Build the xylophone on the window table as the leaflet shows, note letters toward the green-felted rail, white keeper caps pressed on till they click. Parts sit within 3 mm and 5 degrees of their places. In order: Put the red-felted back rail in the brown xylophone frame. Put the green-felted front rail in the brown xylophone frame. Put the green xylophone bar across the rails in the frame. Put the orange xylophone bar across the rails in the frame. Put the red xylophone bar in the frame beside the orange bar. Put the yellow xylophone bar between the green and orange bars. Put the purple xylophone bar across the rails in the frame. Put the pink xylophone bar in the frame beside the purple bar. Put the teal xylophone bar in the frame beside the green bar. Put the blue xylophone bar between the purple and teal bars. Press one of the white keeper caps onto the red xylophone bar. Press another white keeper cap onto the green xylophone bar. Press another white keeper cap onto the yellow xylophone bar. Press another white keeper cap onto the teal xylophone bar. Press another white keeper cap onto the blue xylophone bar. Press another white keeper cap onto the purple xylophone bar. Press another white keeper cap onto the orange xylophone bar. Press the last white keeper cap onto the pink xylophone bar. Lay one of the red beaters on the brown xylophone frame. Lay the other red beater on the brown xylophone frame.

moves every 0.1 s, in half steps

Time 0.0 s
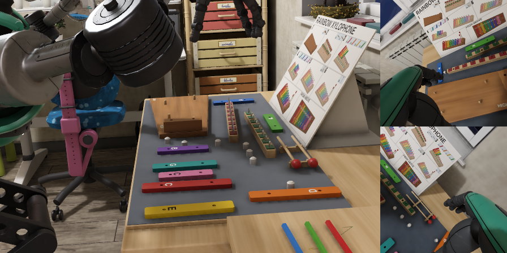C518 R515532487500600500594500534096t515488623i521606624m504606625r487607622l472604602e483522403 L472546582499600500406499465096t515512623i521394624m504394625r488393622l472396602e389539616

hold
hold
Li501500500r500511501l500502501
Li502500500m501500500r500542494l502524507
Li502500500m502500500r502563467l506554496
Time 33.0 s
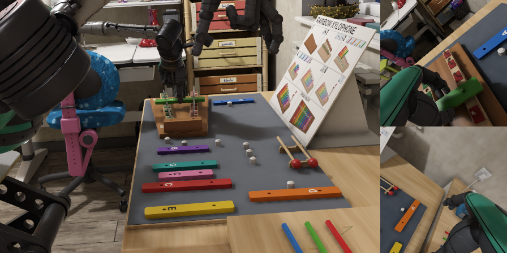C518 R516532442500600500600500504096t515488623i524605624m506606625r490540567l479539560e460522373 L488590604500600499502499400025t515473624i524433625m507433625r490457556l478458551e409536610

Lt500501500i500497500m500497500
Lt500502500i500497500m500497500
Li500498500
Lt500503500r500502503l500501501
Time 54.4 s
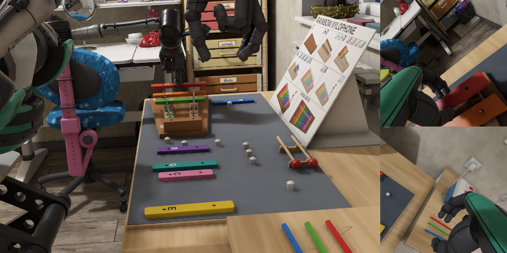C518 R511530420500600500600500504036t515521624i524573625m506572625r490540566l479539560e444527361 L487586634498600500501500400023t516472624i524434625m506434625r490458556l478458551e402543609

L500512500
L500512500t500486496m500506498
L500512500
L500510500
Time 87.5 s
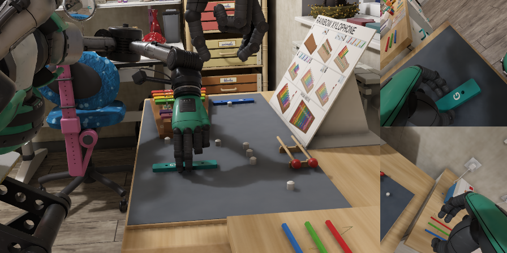C518 R511530420500600500600500504036t515521624i524573625m506572625r490540566l479539560e444527361 L493599496499600499496501600031t516476624i523430625m506430625r490460565l479461559e453548592

L500504500t500496500i500503500m500502500l500500499
Lt500491498i500505499m500505499r500500497l500500498
Lt501487497i500507498m500507498
Lt501487497i499506499l501500497
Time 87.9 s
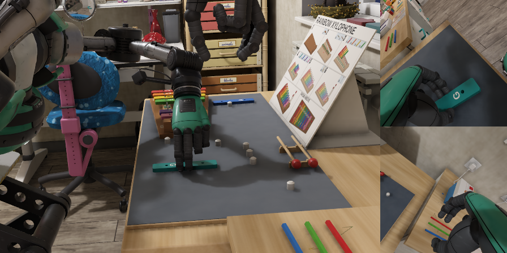C518 R511530420500600500600500504036t515521624i524573625m506572625r490540566l479539560e444527361 L493599496499600500496500600025t515473623i523433624m506433624r490460563l479461557e453548592

Lt501488498m500504499r500500497
Ll501499498
Li500504499m500505499r500500497l500500498
Lt501487497i500506499r500499497l500500498
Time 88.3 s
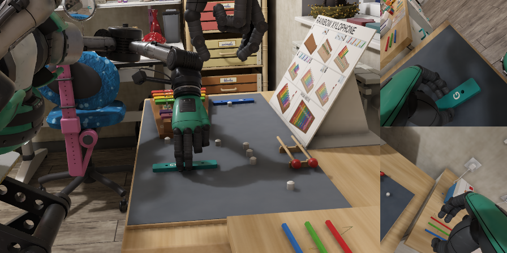C518 R511530420500600500600500504036t515521624i524573625m506572625r490540566l479539560e444527361 L493599496499600500496500600024t516473624i523434625m506434624r490460559l479460554e453548592

L500490500m500506499l500500498
L500468500r500499498l500499498
L500436514
L498410537e476462523
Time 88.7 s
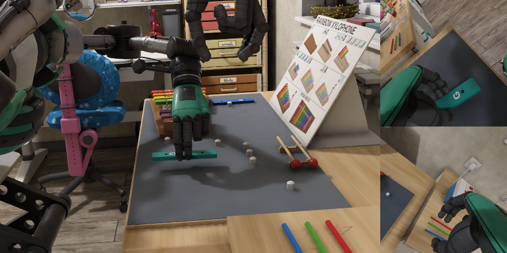C518 R511530419500600501600500504036t515521624i524573625m506572625r490540566l479539560e444527361 L493591498499600499495500600023t516472624i524434625m506434625r490459557l479459552e453546593

L495414571r499499499l500499499
L495440601
L495472623
L497490631
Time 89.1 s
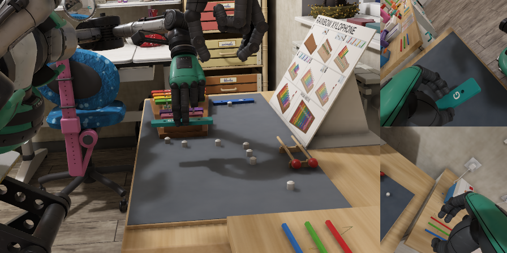C518 R511530420500600501600500504036t515521624i524573625m506572625r490540566l479539560e444527361 L492580518500600499496501600023t516472624i524434625m506434625r490458556l478458551e440541602

L496498633
L494502632502502501500
L494502632
L494502632
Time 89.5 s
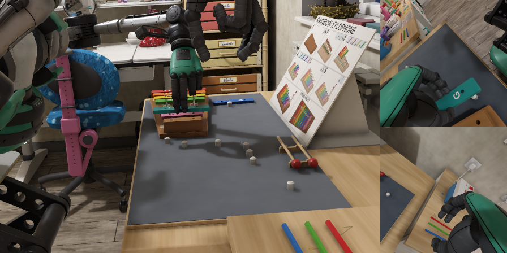C518 R511530420500600501600500504036t515521624i524573625m506572625r490540566l479539560e444527361 L491580545500600499496501600023t516472624i524434625m506434625r490458556l478458551e423540608

L494500632
L494500632501502503500
L496500633
L496502633
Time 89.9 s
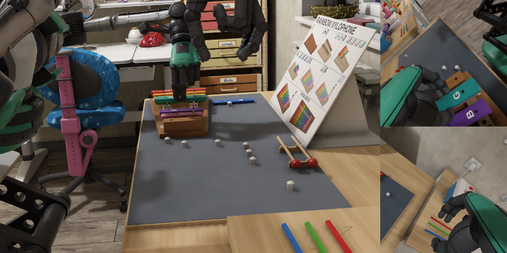C518 R511530420500600501600500504036t515521624i524573625m506572625r490540566l479539560e444527361 L490580571500600498497502600023t516472624i524434625m506434625r490458556l478458551e413538610

L495504630
L494508624
L495516597502502501500
L499528554
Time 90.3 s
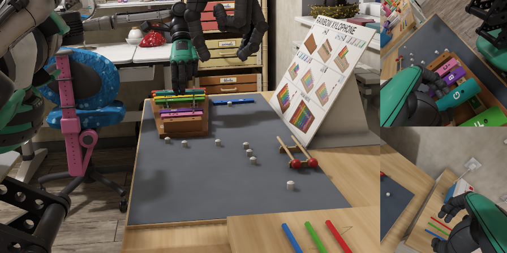C518 R511530420500600501600500504036t515521624i524573625m506572625r490540566l479539560e444527361 L489581592500600498497502600023t516472624i524434625m506434625r490458556l478458551e411537610

L500530519
L500518504m499507497r500499499
hold
hold
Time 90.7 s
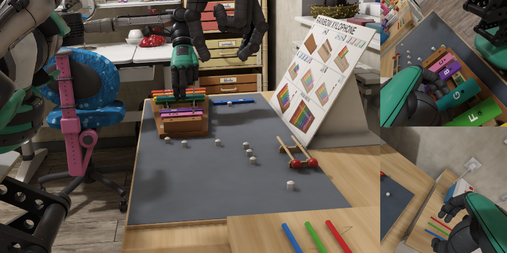C518 R511530420500600501600500504036t515521624i524573625m506572625r490540566l479539560e444527361 L489585594500600499498501600023t516472624i524434625m506434625r490457556l478458551e411538610

hold
hold
L497498501498502499500
L497500501497502498500
L497506501
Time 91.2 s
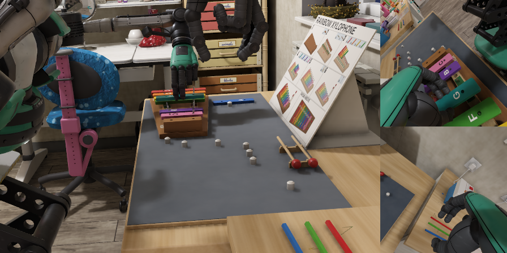C518 R511530420500600500600500504036t515521624i524573625m506572625r490540566l479539560e444527361 L489585594501600497499503600023t516472624i524434625m506434625r490457556l478458551e411538610

L498510499
L500512500
L500512500
L500512500
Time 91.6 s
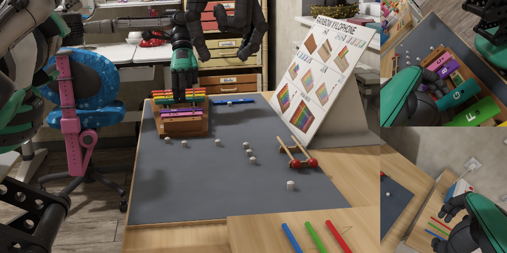C518 R511530420500600500600500504036t515521624i524573625m506572625r490540566l479539560e444527361 L489588594500600497499503600023t516472624i524434625m506434625r490457556l478458551e411538610

L498510499
L500506500
hold
hold
Lt500488497m500506498
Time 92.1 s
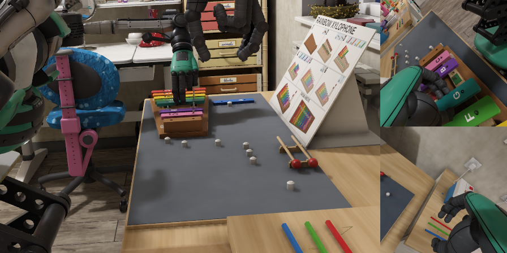C518 R511530420500600500600500504036t515521624i524573625m506572625r490540566l479539560e444527361 L489589594500600497499503600023t516472624i524434625m506434625r490457556l478458551e411538610

Lt500494499i500503499m500503499
Lt500501500i500499500m499500500
L498498499m500499500
Lt500501500i500498500m500498500
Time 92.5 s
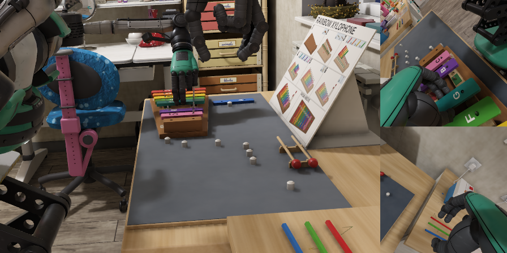C518 R511530420500600501600500504036t515521624i524573625m506572625r490540566l479539560e444527361 L489589594500600497499503600026t515474624i524432625m505433625r490457556l478458551e411538610

Lt500502500i500498500m500498500
Lt500503500i500497500m500497500
hold
Lt500504500
hold
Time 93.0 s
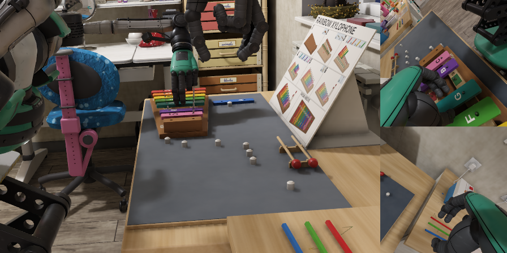C518 R511530419500600501600500504036t515521624i524573625m506572625r490540566l479539560e444527361 L489589594501600497499503600031t515475623i524429625m505430625r490457556l478458551e411538610

hold
L499498502t500504500
L499496502
L501494503
Lt501504501
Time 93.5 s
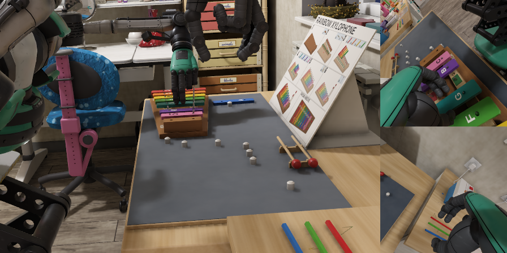C518 R511530419500600501600500504036t515521624i524573625m506572625r490540566l479539560e444527361 L489588594501600497499503600033t516477623i524429625m505430625r490457556l478458551e411538610

hold
Lt500501501
hold
L498486499
L500462500
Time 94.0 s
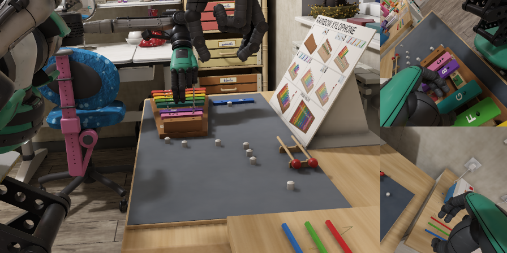C518 R511530420500600500600500504036t515521624i524573625m506572625r490540566l479539560e444527361 L489586594500600497499503600035t516479624i524429625m505430625r490457556l478458551e411538610

L508452505500482500500t500499500i500499500m500499500r500501502l500501502
L517464514499458502500t499499500r500501504l500501503
L525482521499438502500m501499500r500503505l501503504
L530494524500430500500m501499500r500501506l501501505
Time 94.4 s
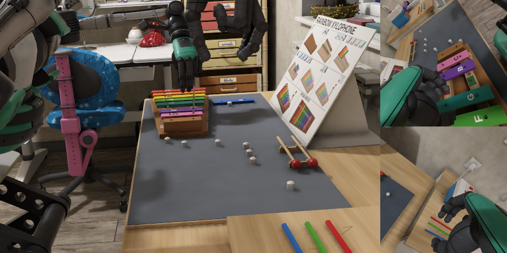C518 R511530420500600501600500504036t515521624i524573625m506572625r490540566l479539560e444527361 L493580597500600497468503595035t515478624i524428625m506428625r490460560l478461555e408536610

L532498525502428501500r500500504
L530500524500428500500r500499503l500500503
L530500524501428498500r500500502
L530500524501428498500r500500502l500500502
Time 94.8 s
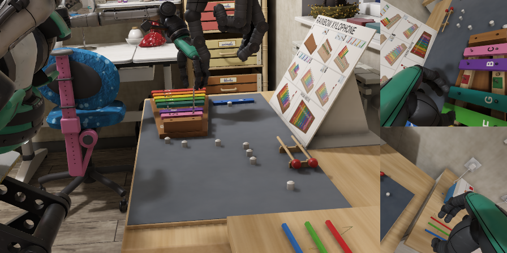C518 R511530420500600500600500504036t515521624i524573625m506572625r490540566l479539560e444527361 L499580602500600498426502567035t515478624i524428625m506428625r490459565l478461558e402534609

L530500524502428501500
L532500525502428501500r500501501
L533500523501428498500
L530500524501428498500e496500500
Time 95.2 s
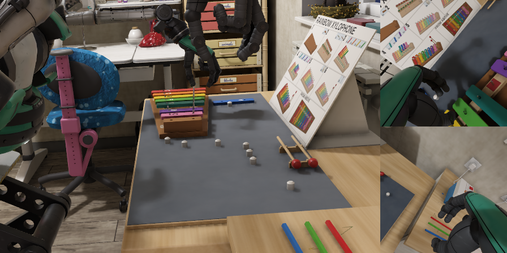C518 R511530420500600500600500504036t515521624i524573625m506572625r490540566l479539560e444527361 L505580607500600498403501523035t515478624i524428625m506428625r490460566l478461560e399532609

L530498524503428499500
L533498523502428501500
L533500523502428501500
L530502524502428501500
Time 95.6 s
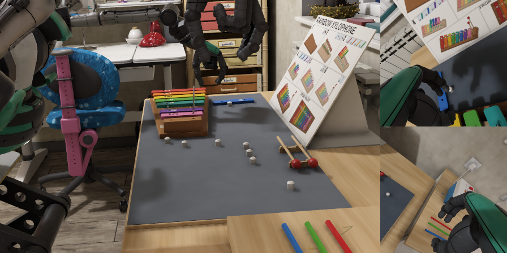C518 R511530420500600500600500504036t515521624i524573625m506572625r490540566l479539560e444527361 L511580612500600498404499473035t515478624i524428625m506428625r490460566l478461560e403533610

L530500524503428499500
L532500525503426499500
L532500525502426501500
L533500523502428501500
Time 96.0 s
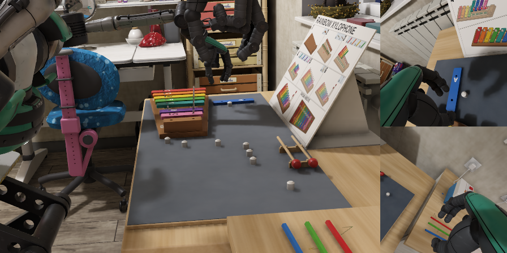C518 R511530420500600500600500504036t515521624i524573625m506572625r490540566l479539560e444527361 L518580617500600498429499430035t515478624i524428625m506428625r490460566l478461560e413538610

L533500523503428502500e582530486
L531500522503428502500
L530500524503428502500
L530504524501428503500
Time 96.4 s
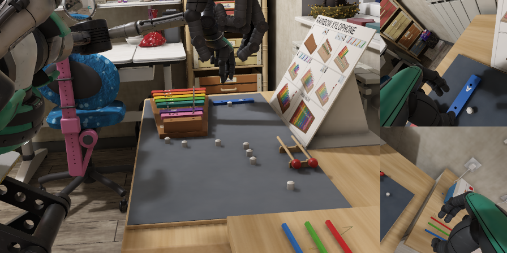C518 R511530420500600500600500504036t515521624i524573625m506572625r490540566l479539560e444527361 L524580622499600499471499404035t515478624i524428625m506428625r490460566l478461560e430544606

L529524521501432503500
L525554516502440501500
L516566512503458502500
L507556507
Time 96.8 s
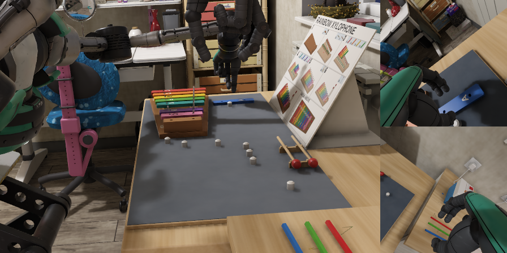C518 R511530420500600500600500504036t515521624i524573625m506572625r490540566l479539560e444527361 L528590625499600499507499400035t515478624i524428625m506428625r490460566l478461560e445549598

L502534501502494501500
L498516499
hold
hold
L500502500
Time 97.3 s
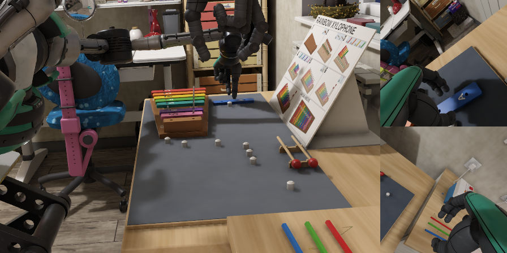C518 R511530420500600501600500504036t515521624i524573625m506572625r490540566l479539560e444527361 L528594625498600499508499400035t515478624i524428625m506428625r490460566l478461560e446551598

L501514503
L502528504501502498500t500498500i500502500m500502500
L501530503t500495500
L501522503t500498500
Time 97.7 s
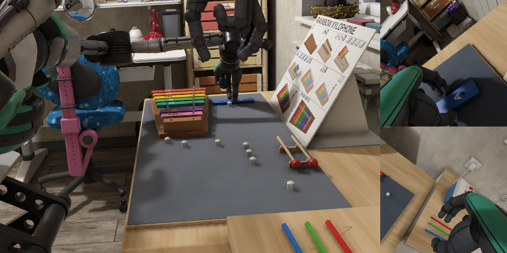C518 R511530420500600501600500504036t515521624i524573625m506572625r490540566l479539560e444527361 L529598626499600499508499400033t515477624i524429625m506429625r490460566l478461560e445552597

L499510502
Lt500501500
hold
L500504500t500498500i500502500m500503500
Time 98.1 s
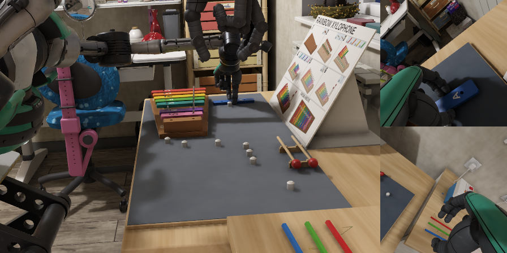C518 R511530419500600501600500504036t515521624i524573625m506572625r490540566l479539560e444527361 L529599626499600499508499400030t515475624i524430625m506430625r490460566l478461560e445552597

Li500501500m500501500
Lt500493498i500503499m500503499r500499499l501500499
L500504500500500500500t501488497i499505499m500505498r500500497l501500497
Lt501485496i499506499m500506498r500500497
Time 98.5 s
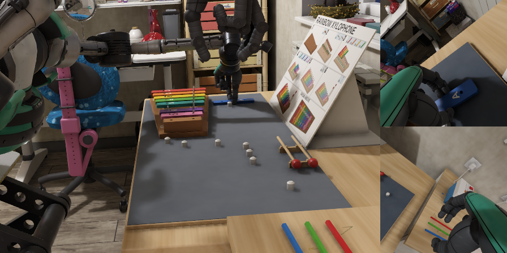C518 R511530419500600501600500504036t515521624i524573625m506572625r490540566l479539560e444527361 L529599626499600499507499400024t515472624i523433625m506433624r490460564l479461558e445552597

L499504502i499506499r500500497l501500497
Lr500500497
Lr500500497l500500498
Lr500500497l500500498
Lr500499497l500500498
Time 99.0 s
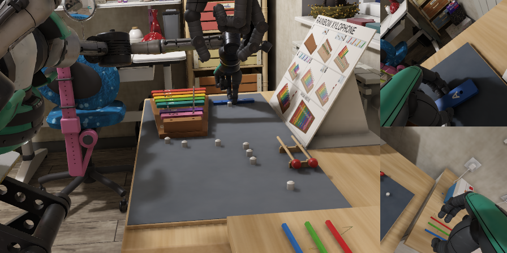C518 R511530419500600501600500504036t515521624i524573625m506572625r490540566l479539560e444527361 L529599626500600499507499400024t515472624i523433625m507433624r490460560l479460554e445552597

hold
L499500502r500499498l500499498
L499478502e501486503
L497450501499502502500
